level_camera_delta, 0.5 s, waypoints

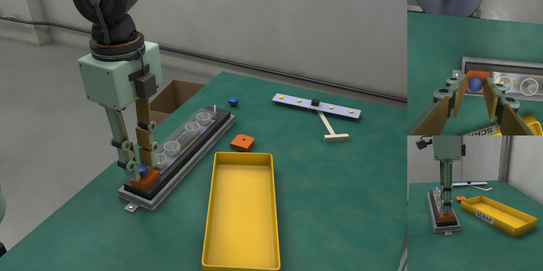R -152 486 608, 0 100 0, 55 0 84, 35. Camera 578, -2 57 82, 100 4 0

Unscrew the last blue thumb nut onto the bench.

R501500500500594500500
